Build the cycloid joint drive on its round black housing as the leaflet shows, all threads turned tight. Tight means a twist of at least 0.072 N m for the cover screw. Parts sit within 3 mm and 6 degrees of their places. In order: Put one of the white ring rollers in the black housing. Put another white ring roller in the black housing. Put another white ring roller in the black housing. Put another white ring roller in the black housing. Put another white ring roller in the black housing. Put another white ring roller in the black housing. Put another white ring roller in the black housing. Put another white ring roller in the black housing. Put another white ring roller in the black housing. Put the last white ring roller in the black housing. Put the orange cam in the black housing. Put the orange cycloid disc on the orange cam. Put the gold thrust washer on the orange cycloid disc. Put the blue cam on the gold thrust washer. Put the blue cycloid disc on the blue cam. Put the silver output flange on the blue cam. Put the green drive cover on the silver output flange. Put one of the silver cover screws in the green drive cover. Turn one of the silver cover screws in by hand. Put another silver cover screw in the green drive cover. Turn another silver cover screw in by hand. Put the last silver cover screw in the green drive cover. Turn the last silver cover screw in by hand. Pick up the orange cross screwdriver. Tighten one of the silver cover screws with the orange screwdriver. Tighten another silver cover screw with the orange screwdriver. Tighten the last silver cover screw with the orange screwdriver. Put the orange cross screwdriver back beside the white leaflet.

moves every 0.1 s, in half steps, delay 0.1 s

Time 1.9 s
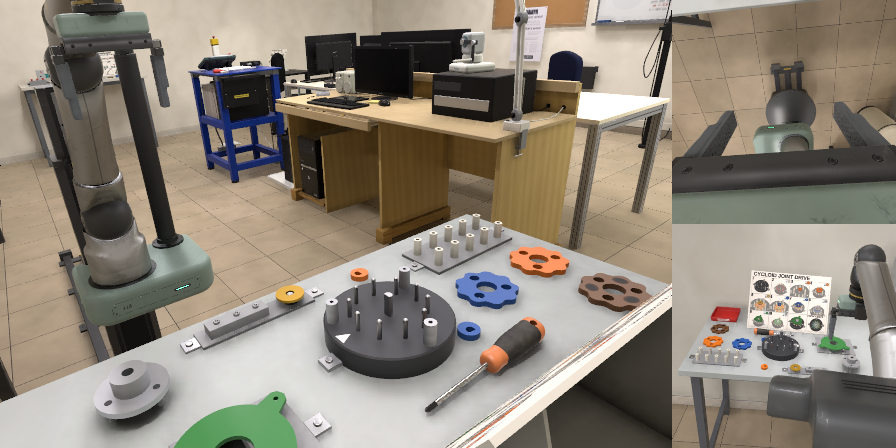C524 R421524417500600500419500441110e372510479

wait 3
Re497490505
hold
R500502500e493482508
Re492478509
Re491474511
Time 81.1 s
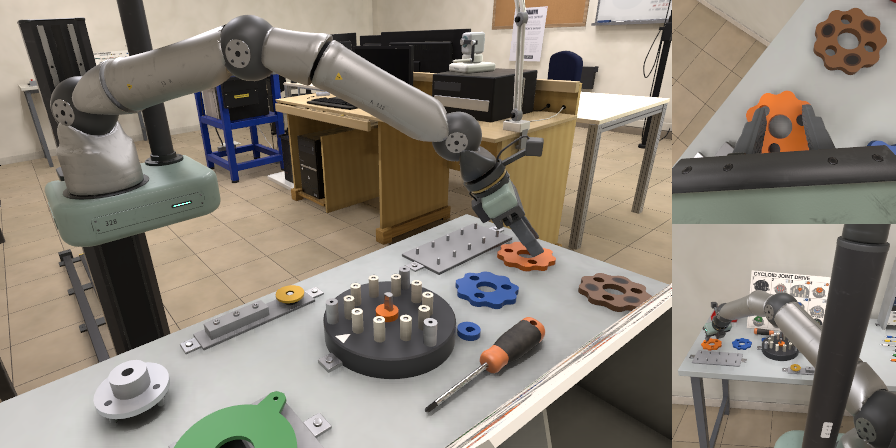C524 R581590420555582482466502406040e467510452

R507504501497530506500
R502502504499510501500
hold
hold
hold
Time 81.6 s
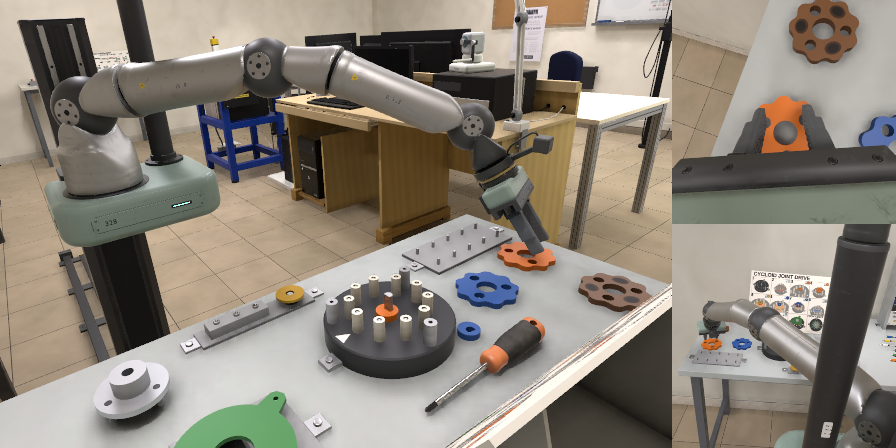C524 R582590420548583472449500414040e469515457

hold
R501510499
R501520499
R500522500
R500518500
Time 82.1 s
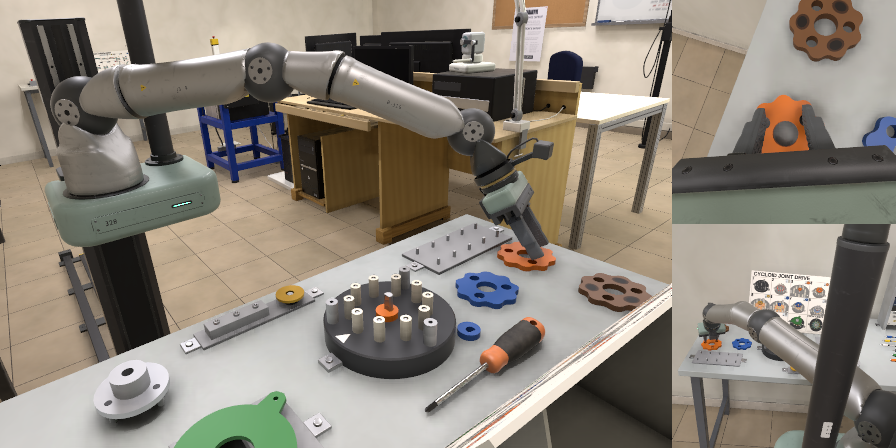C524 R582593420548583472449500414040e470518457

R500510500
R500504500500500500460
hold
hold
hold
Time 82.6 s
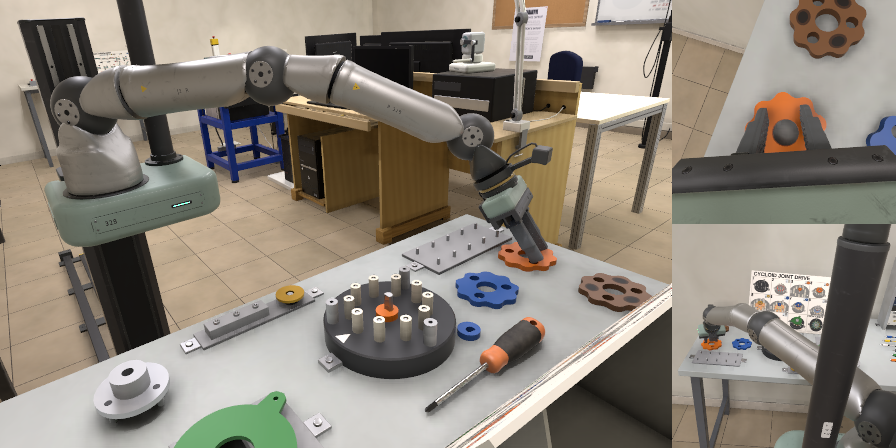C524 R582594420548583472449500414035e470518457

R500500500
R500478500
R497448497
R487420493
R473414482500498500500
R454430467501480501500
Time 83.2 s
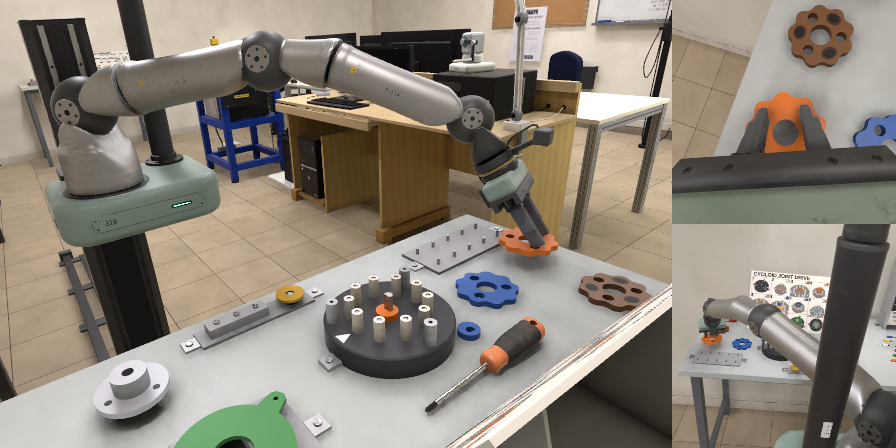C524 R581584419548583471449500414035e468510457

R434454456501460501500
R424476449500452500500
R420490451500454500500
R418500450501456501500
R418500447501456501500
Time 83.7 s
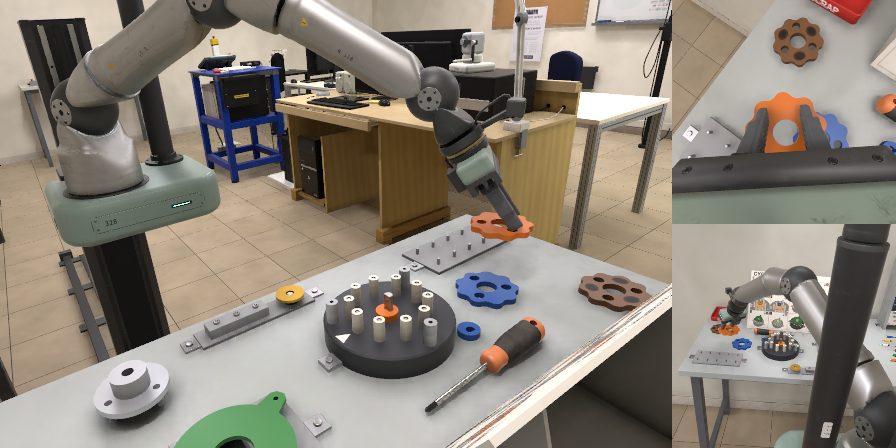C524 R561573407555583490483500401035e449483432

R418500447500456500500
R417500445501456499500
R415500444503456500500
R415502444503456500500
R415502444500456500500
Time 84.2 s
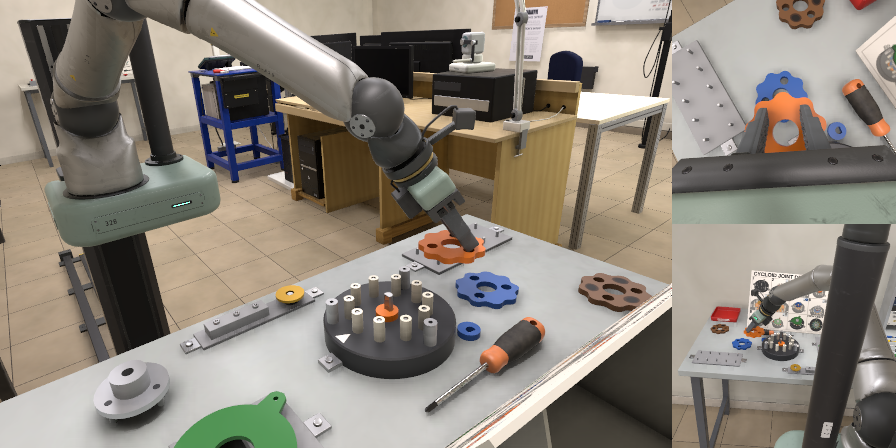C524 R541573394555583511520500402035e431483409

R415502444500456500500
R421504447503458500500
R430510452503462500500
R457520470500476500500
R484528490
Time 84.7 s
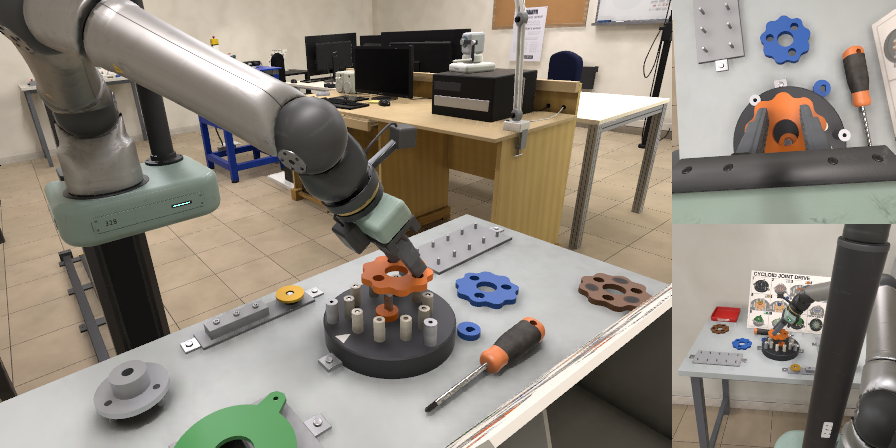C524 R519574379547583532556500417035e414491393

R497522500
hold
hold
hold
R500500500501502499500
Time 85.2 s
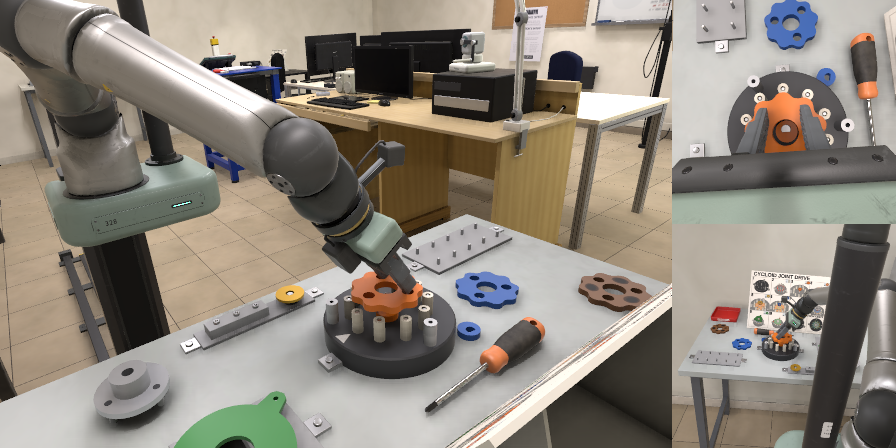C524 R517578378545583533559500419035e413494391

R501500499503502497500
R501510499
R501518501
hold
R500504500
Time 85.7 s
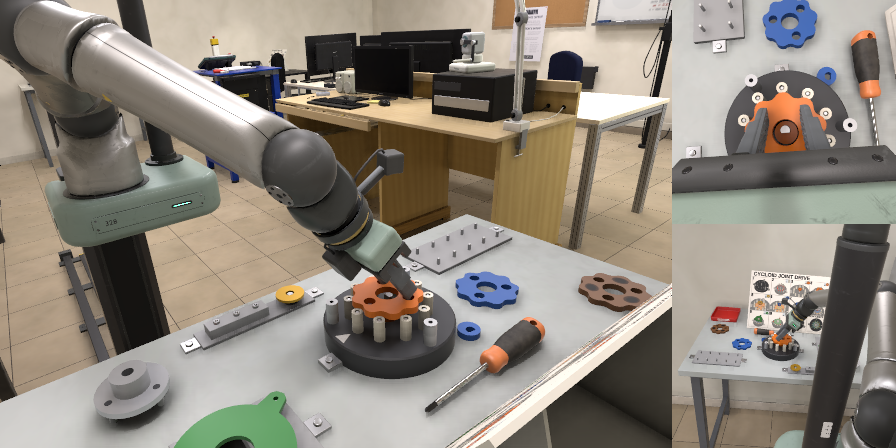C524 R517580378547582534558500419035e413496390

hold
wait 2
R500504500
R500524500
R500542500
R500532500
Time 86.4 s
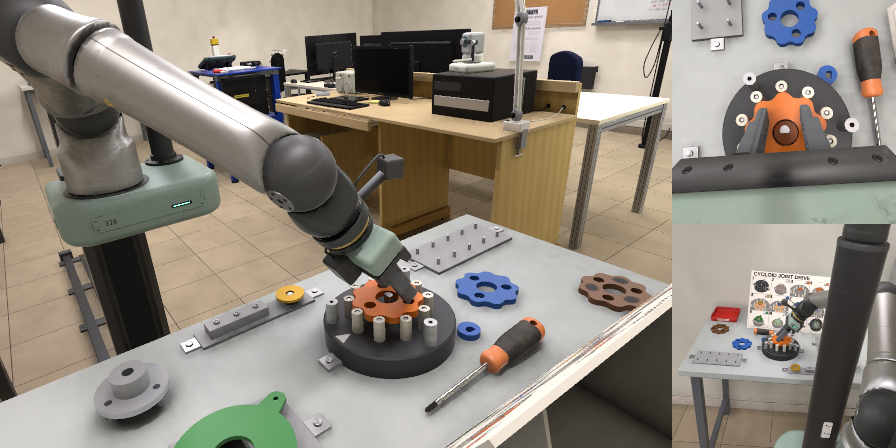C524 R517584378546582534559500419035e414499389

hold
hold
hold
R500502500500500500510
R500502500500500500505
R500500500
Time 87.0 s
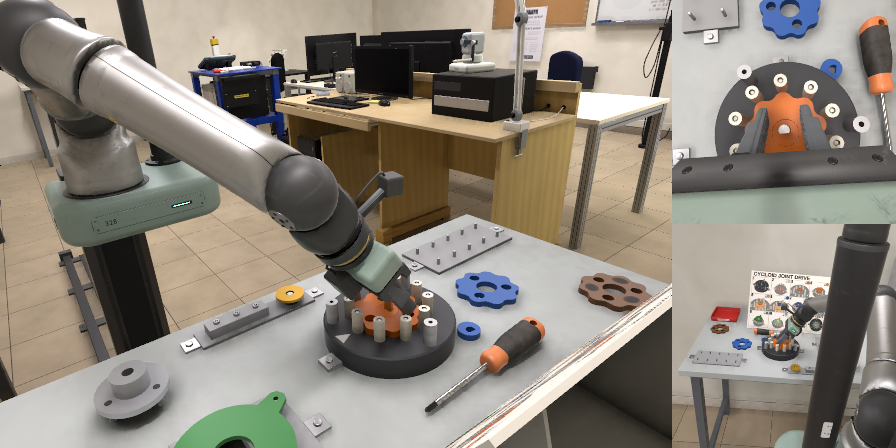C524 R517587378547582534559500419043e414500389

hold
hold
hold
R500488500
R500466500
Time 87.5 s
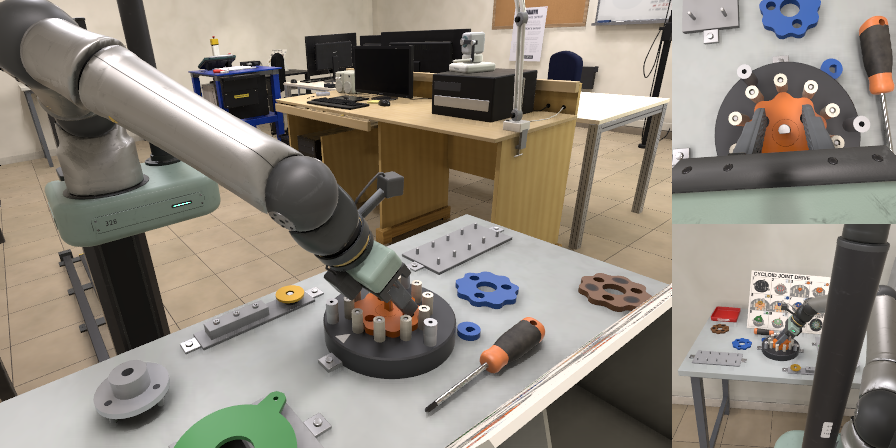C524 R517586378547582534559500419040e414500389

R485450507497506506500
R459448519493516519500
R431458531489524529516
R413480542487530537500
R402498545484534543500
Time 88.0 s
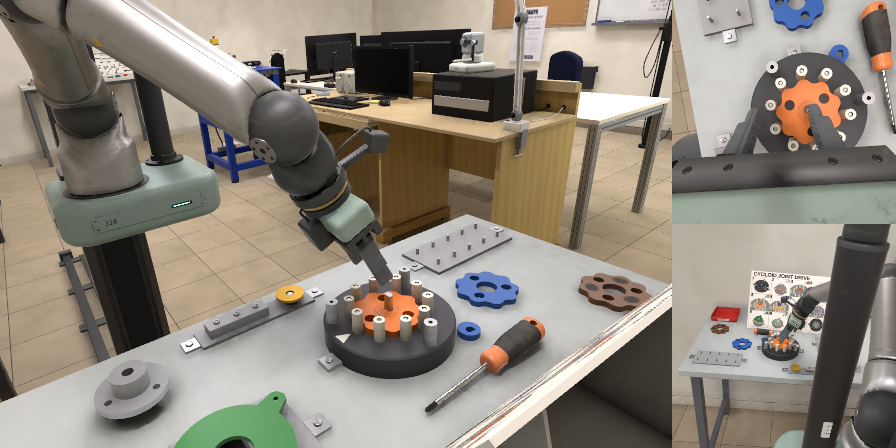C524 R506575383537590523546503411056e411481396

R399502545483536544500
R402512542484536543500
R412532537485536541500
R434554528488526533500
R464568518495512517500
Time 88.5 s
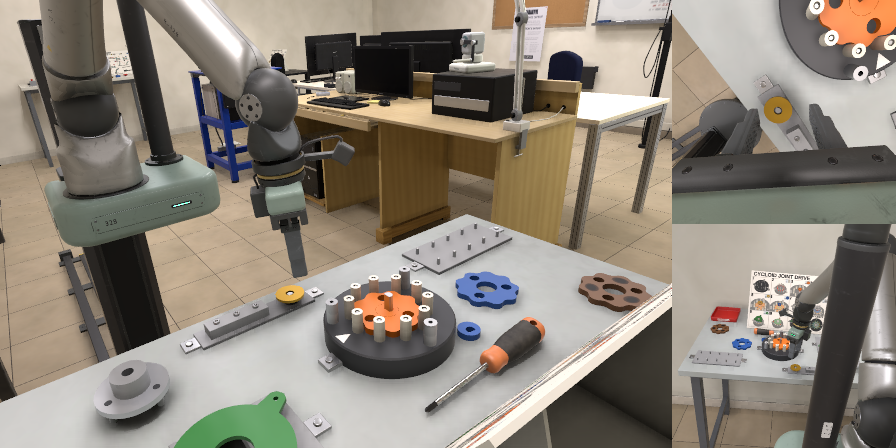C524 R481580394505600501513501401056e416460420

R485566507
R496550502
R500528500
R500512500
hold
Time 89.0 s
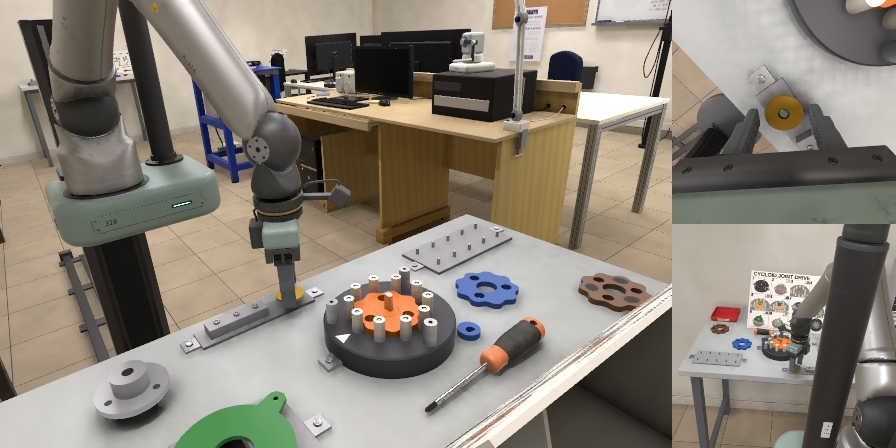C524 R477593396500600500510500401056e423465419

hold
hold
R500498500500500500460
R500498500500500500460
R500500500500500500460
R500502500500500500490
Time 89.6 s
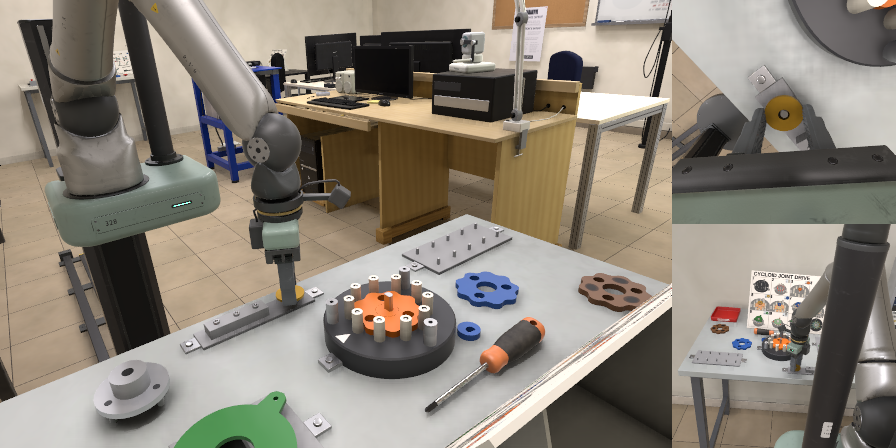C524 R477593396500600500511500401040e423465419

R500488500500500500490
R501464499500500500490
R513438493
R532420481
R559430468
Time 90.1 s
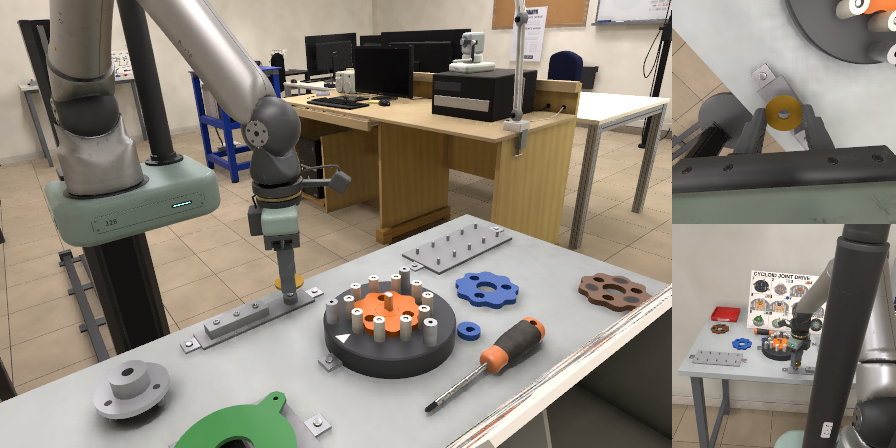C524 R479583395500600500511500401040e420461422

R581460453
R598486444
R602498442
R592504447
R578512453
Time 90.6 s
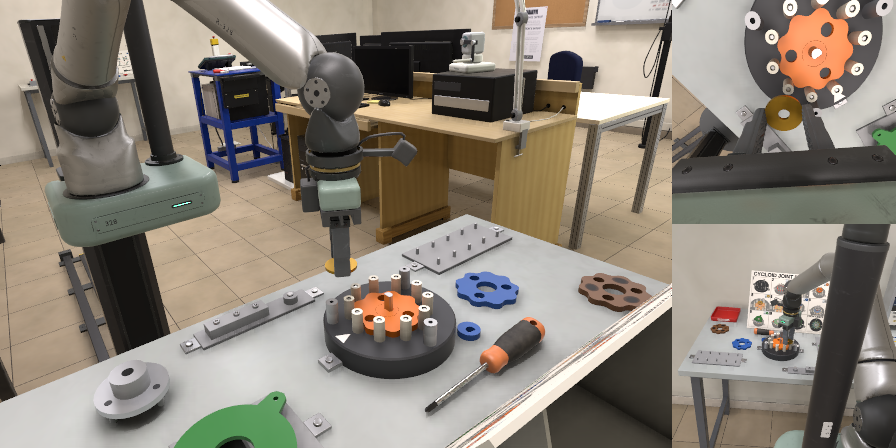C524 R500575383500600501510501401040e430472417

R557520466
R526528484
R507524496
hold
hold
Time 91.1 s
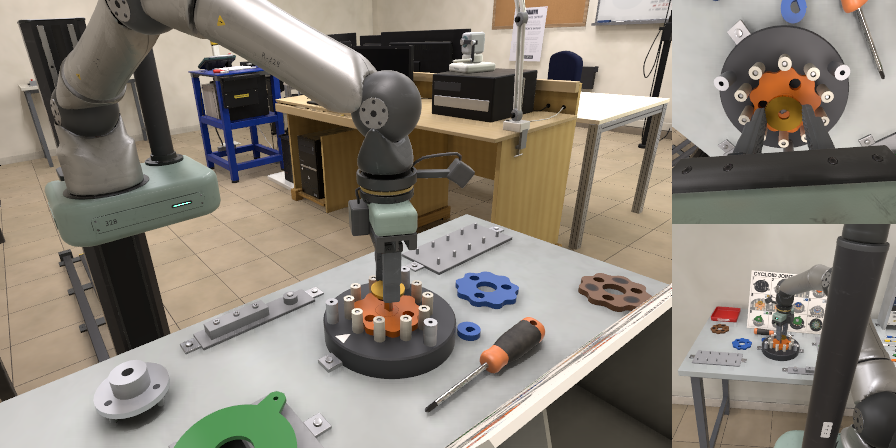C524 R513580375500600500511500401040e439487414

hold
hold
R501502501
R501506501
R500516500
R500524500
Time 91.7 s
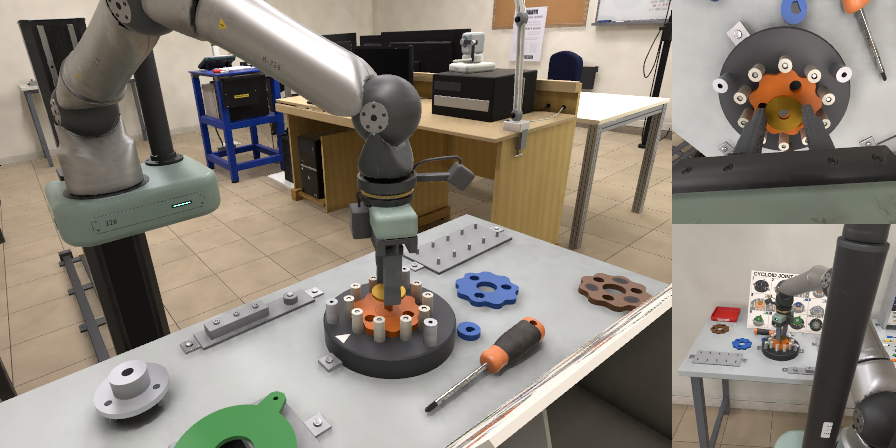C524 R513581375500600500511500401040e439487414

R500528500
R500524500
R500514500
hold
hold
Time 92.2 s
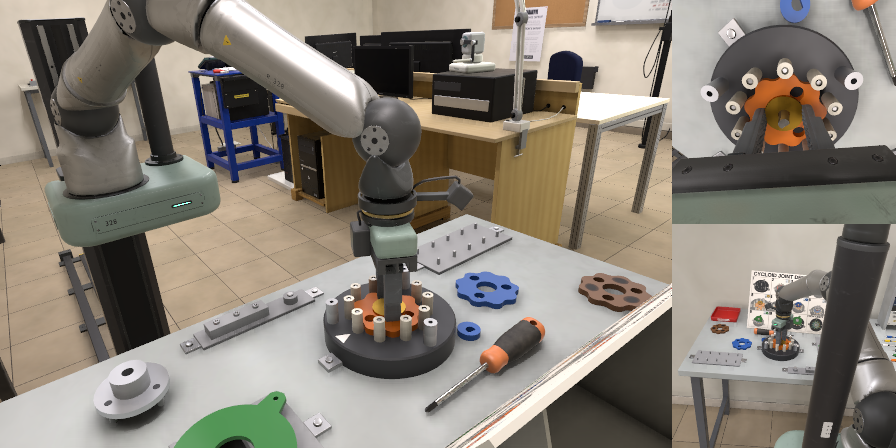C524 R513587375500600500511500401040e440490413

hold
R500500500500500500510
hold
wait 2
R500486500
R500460500
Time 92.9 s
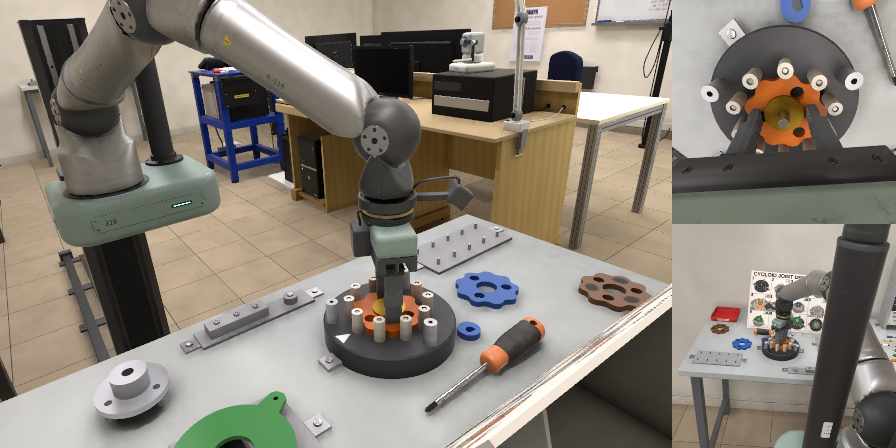C524 R513587375500600500511500401050e440490413

R523444497498508496500
R564448494500524489500
R597470493500536483494
R614492490499544477500
R596526492498538479500
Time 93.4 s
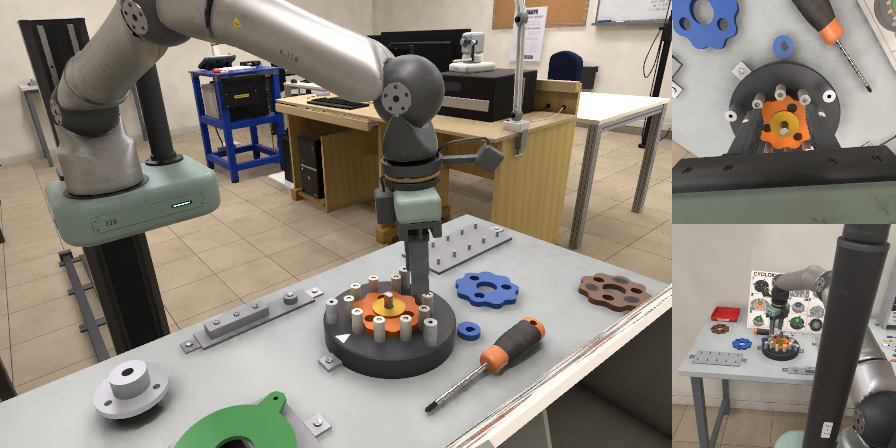C524 R529575374510600499490500400044e447497417

R558564494498522487500
R525574497498508496500
R510560498
R501534499
R499516499
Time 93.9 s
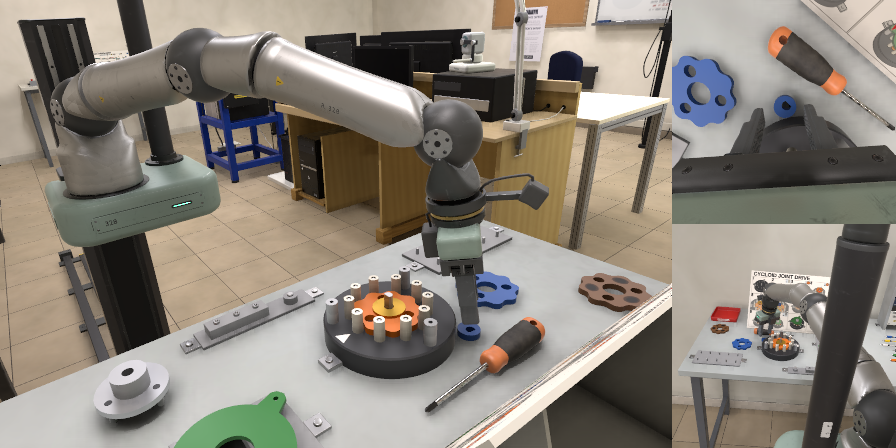C524 R540589373517599496476500403044e453511418

hold
hold
hold
R500470500
R500448503
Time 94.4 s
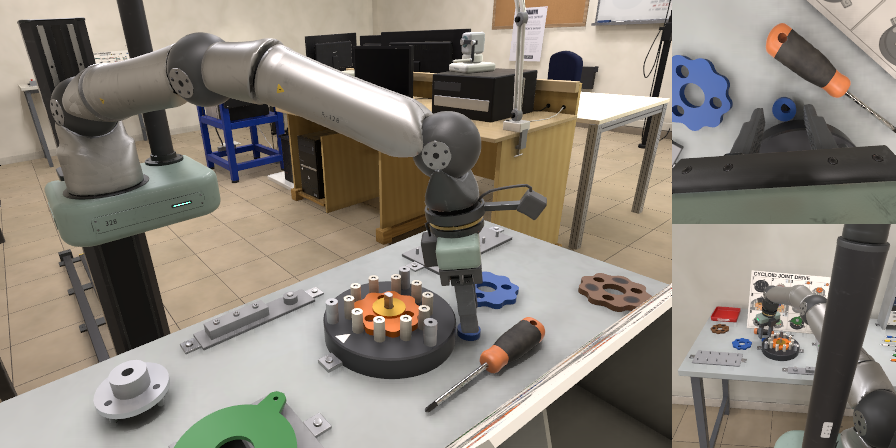C524 R540590373517599496476500403044e453512418

R499470507501496501500
R497512511502492504500
R497534509
R499534504
R500524500
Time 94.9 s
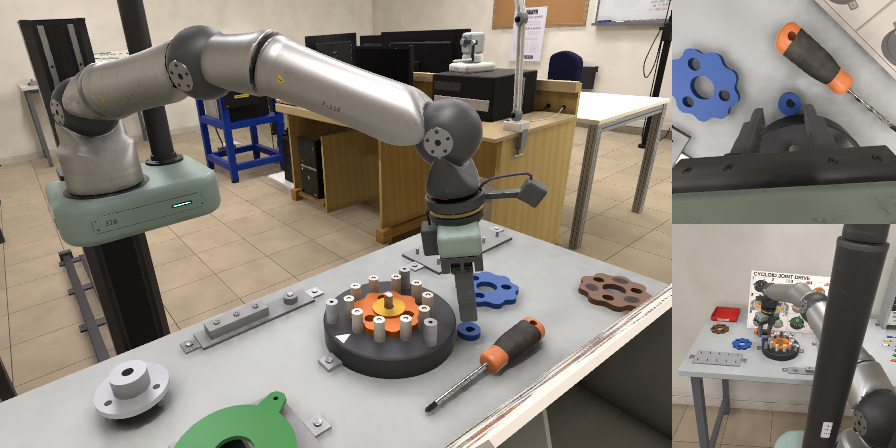C524 R539588375515599497479500402044e452509418

hold
hold
hold
R500480500
R500462500
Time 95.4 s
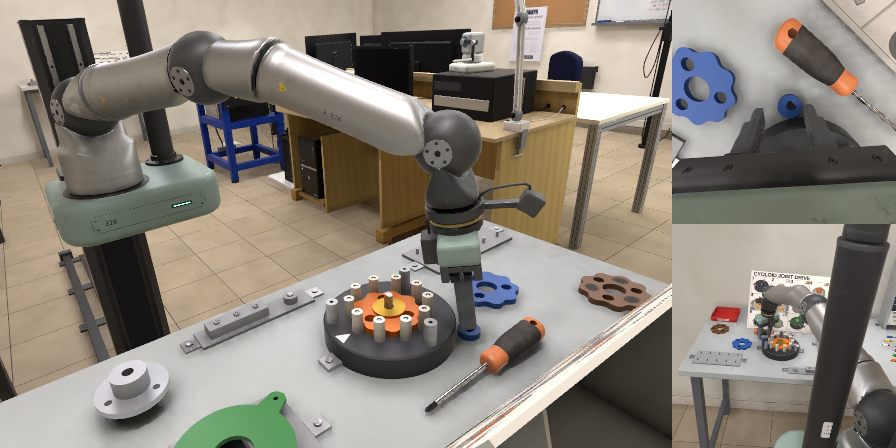C524 R539589375515599497479500402044e453510418

R499452499500492500500
R496464499500486500500
R497502497500490500500
R500542500
R501548501
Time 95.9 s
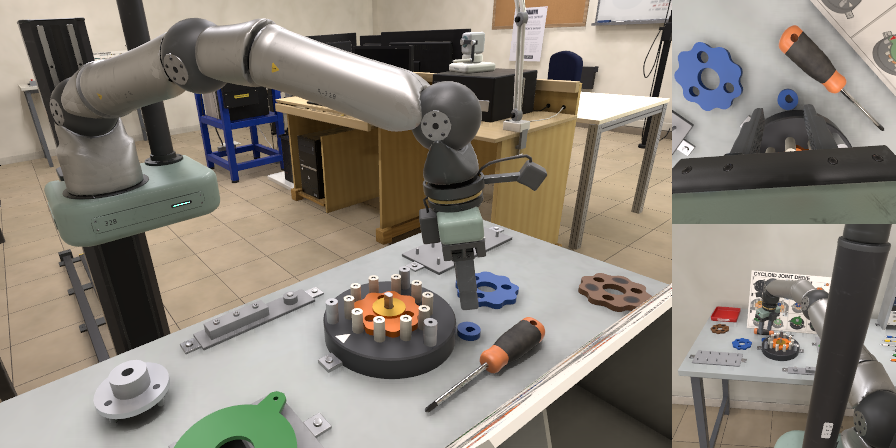C524 R539584375515599498486500401044e452507418

R500530500
R499514499
R500506500
hold
hold
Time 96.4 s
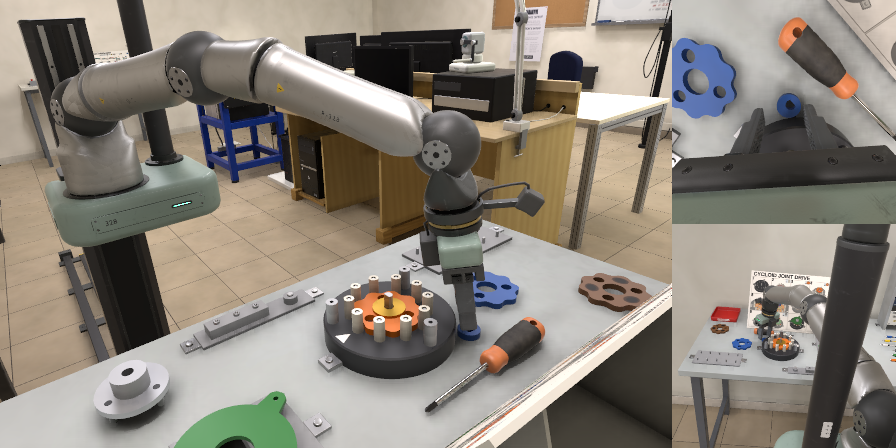C524 R539590375515599498486500401044e452511417

R503512494500500497500
R505524489
R504526490500500497500
R501522499
R500510500
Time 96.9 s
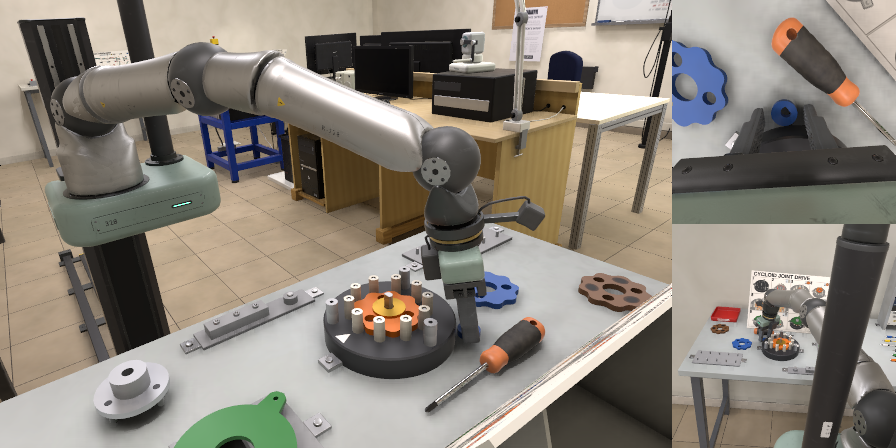C524 R540595373517598498486500401044e453515417

R500506500500500500460
R500502500500500500460
R500500500500500500462
hold
R500496500
R500472500
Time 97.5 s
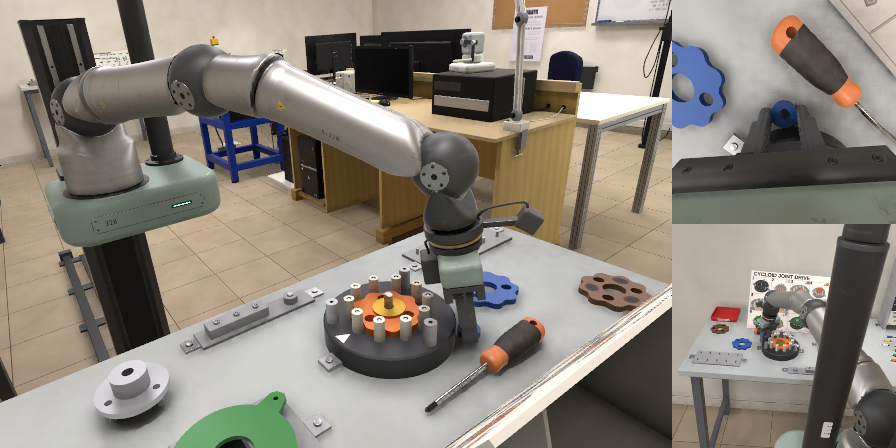C524 R540596373517598498486500401029e453515417

R497442500
R487416502500506500500
R475410503500516500500e472412498
R466432504500544500500e472412506
R462466505501570501500e481426520
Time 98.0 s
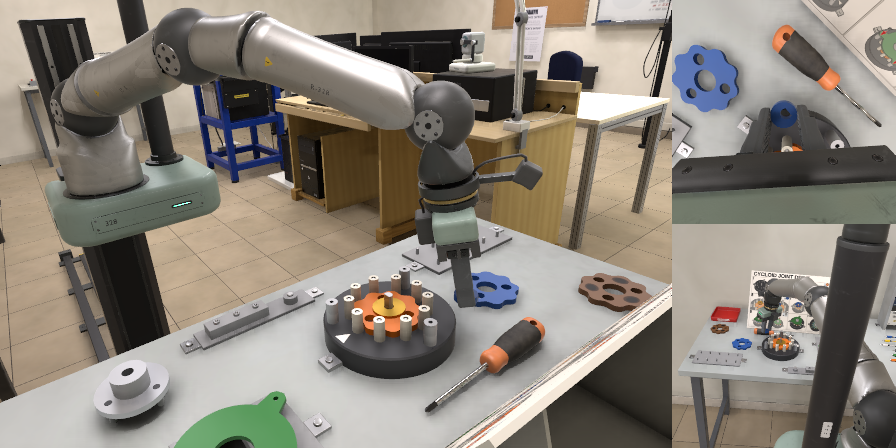C524 R537580373518598497481500402029e449501417

R458488507501582501500e489436529
R449496504500584503500e491444533
R445498506499584501500
R445500506500586500500
R446500507500584500500
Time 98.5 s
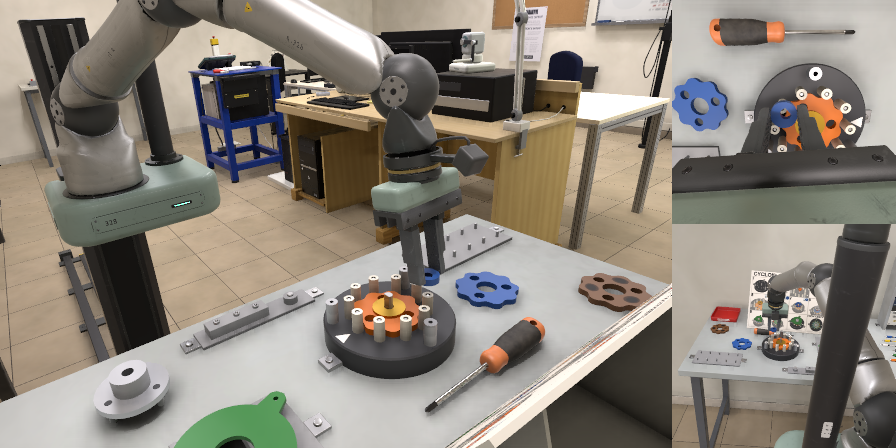C524 R524575375510598486419500441029e445483424

R451506505501578501500
R469518504501552501500
R484528502500520500500
R494520500500504500500
hold
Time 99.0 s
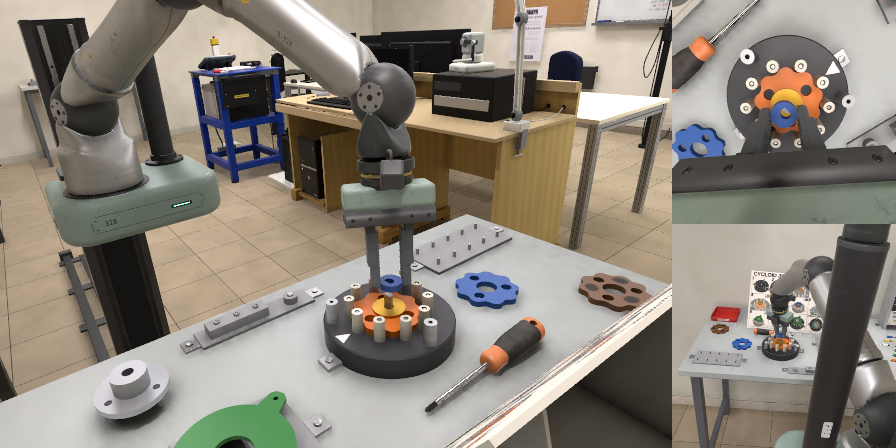C524 R514579376501599483400500493029e446479430

hold
R500502500
hold
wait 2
R499500501
hold
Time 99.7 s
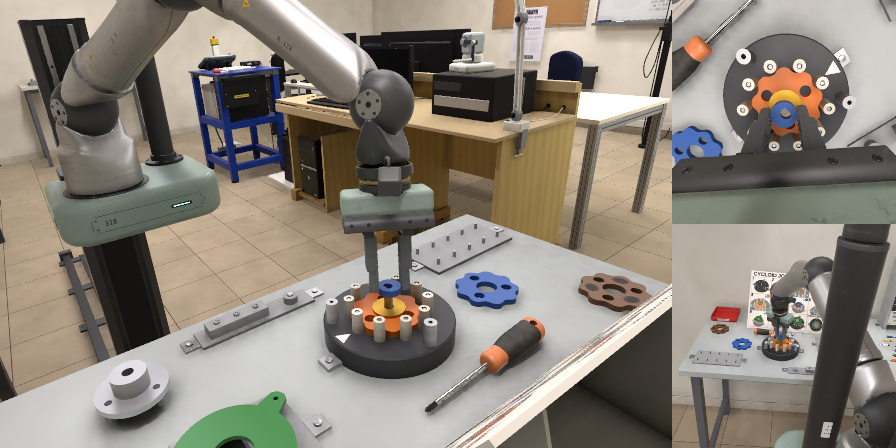C524 R513579376501599483400500493029e446479430

hold
hold
R503502500500508500500
R503504500500514500500
R501512501500510500500
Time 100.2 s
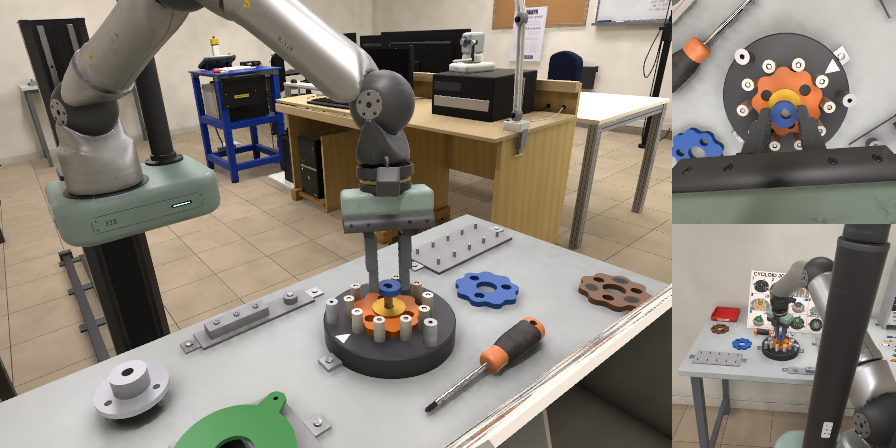C524 R514580376500599483400500498029e447480431

R500520500
R500526500
R501524501
R500514503
hold
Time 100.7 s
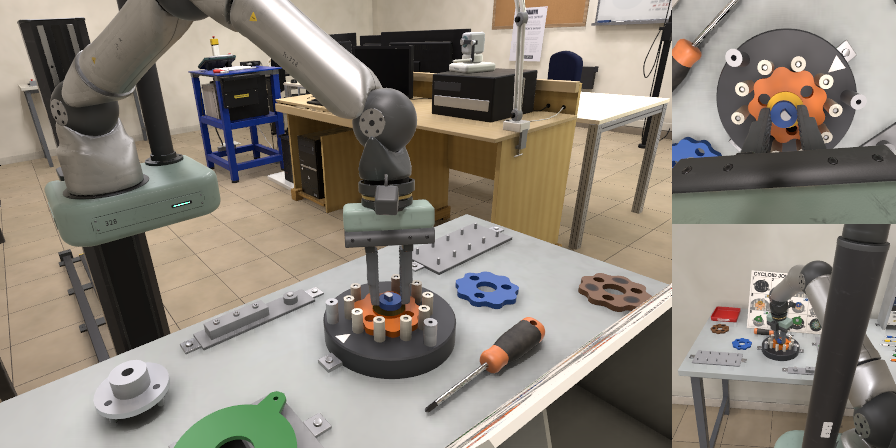C524 R514585376500599483400500500029e448483430

hold
R500502500500500500510
R500502500500500500509
hold
R500498500
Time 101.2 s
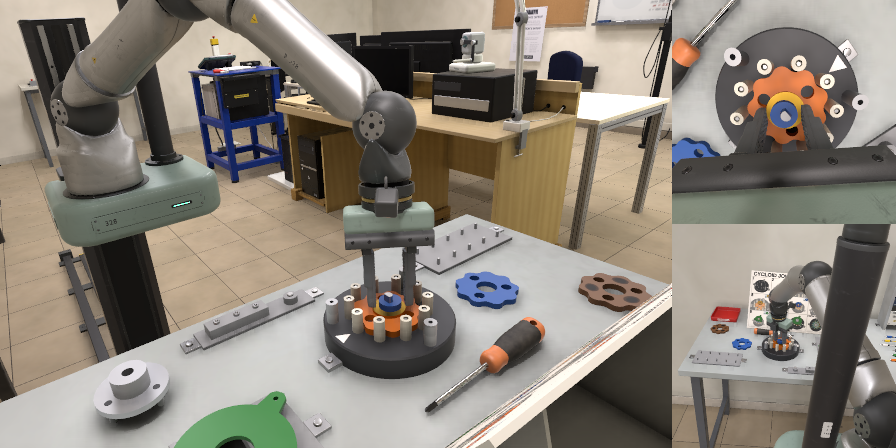C524 R514586376500599483400500500038e448483430

R500494500
R501470501
R510448504
R546448519489488497500
R586462535474476495503
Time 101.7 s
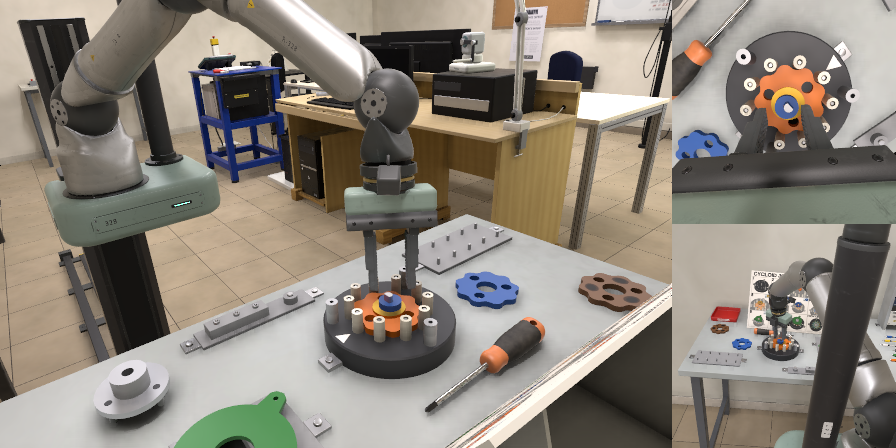C524 R518577378502598480400501496038e448480433

R607480547467470494500
R614494548464470494500
R617506548463466492500
R613520547464466494500
R583548535474476495500
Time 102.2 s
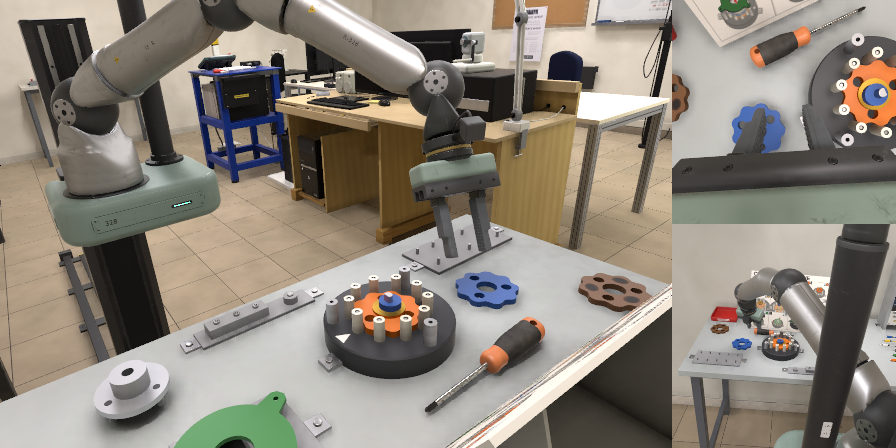C524 R545575390516588455405502469041e458487448

R551574521487488496500
R523568508494496497500
R507548501
R501524499
hold
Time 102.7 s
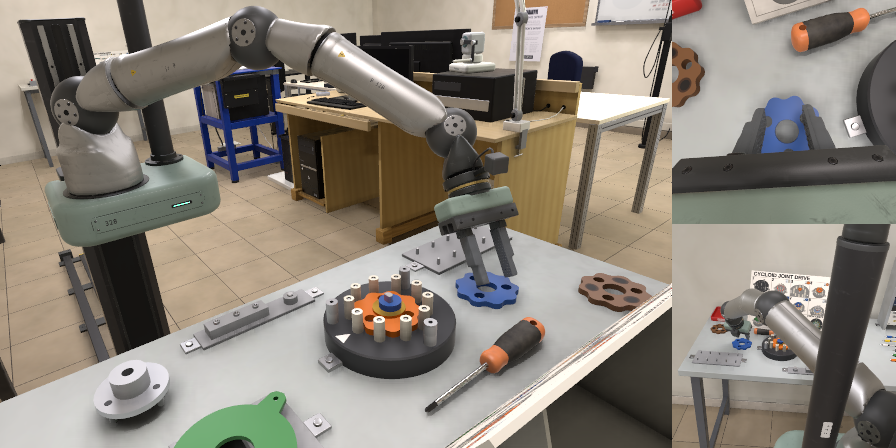C524 R555590394522583449408500461041e466503454

R500500500
hold
R500502500
R499510499
R499518499500498500500
R499520499
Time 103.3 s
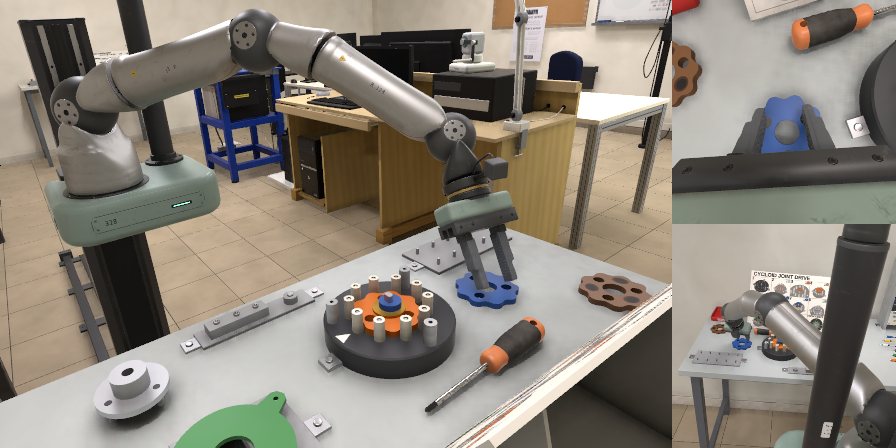C524 R555592393522583449408500461041e466504454

R500518500
hold
R500502500500500500460
R500502500
hold
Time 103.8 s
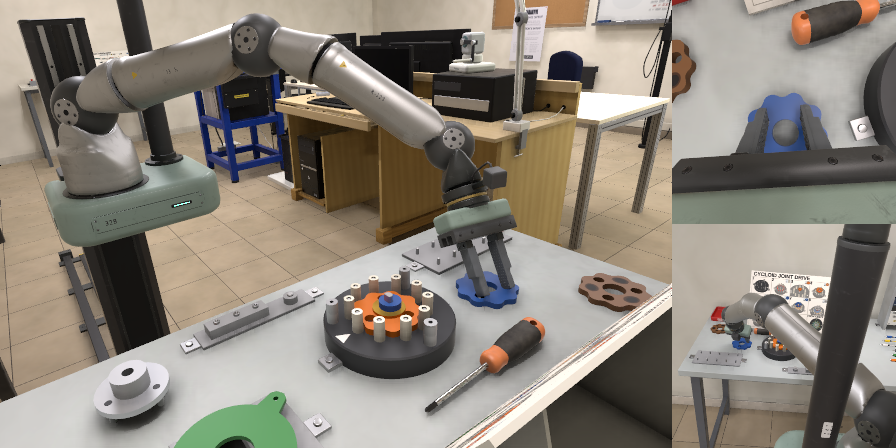C524 R555594393522583449408500460035e467506454

hold
R500500500
R500478500
R499450499
R489424495
R474418489500496500500
R467432485500470500500
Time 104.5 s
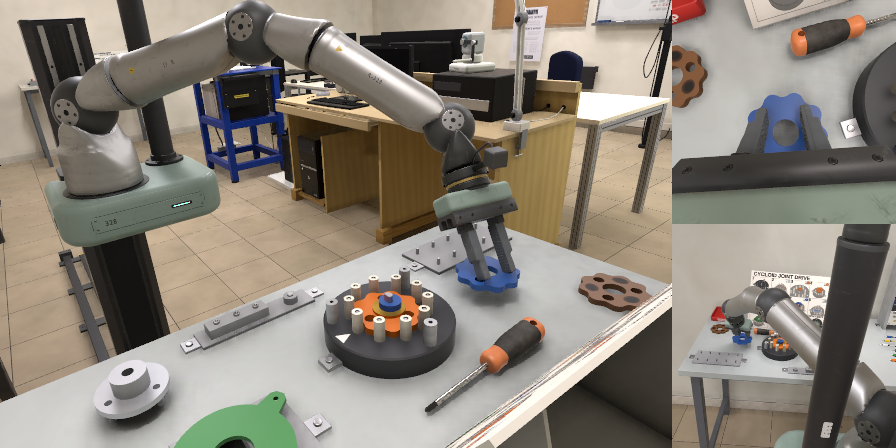C524 R553582393523583449408500460035e463494454

R463460484501440501500
R457480484501426501500
R456486485500422500500
R453492486501422499500
R451496481503424500500e395490353
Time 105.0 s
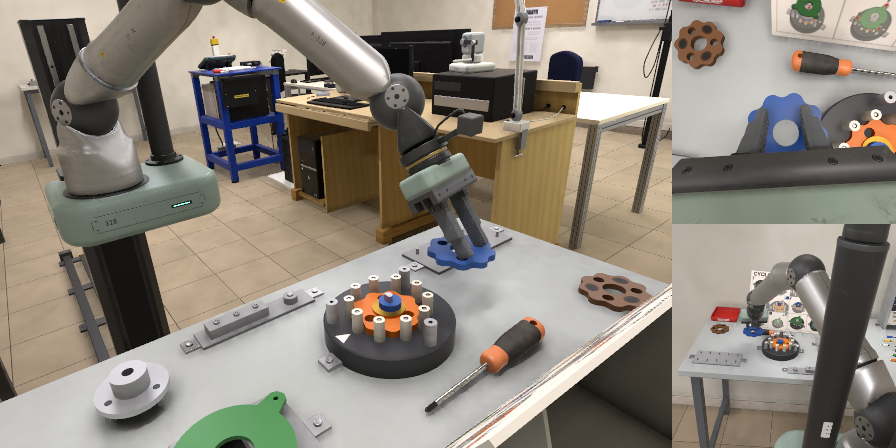C524 R543574389544583466440499420035e448476439

R450498480503424500500e395516358
R450500483501424499500
R449498479501424499500
R444498474501422499500
R444500474501420499500
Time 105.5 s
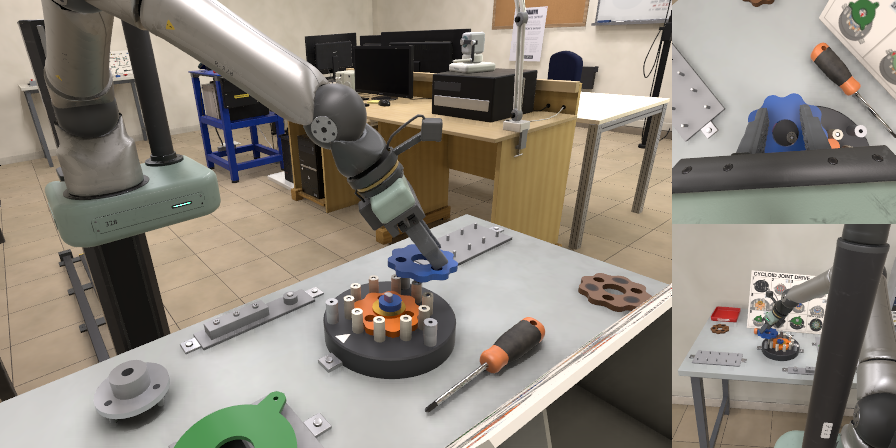C524 R528573384555583507515499401035e416486397

R446504476503422500500
R461516483503444500500
R480530492503474500500
R494526497
R499512499
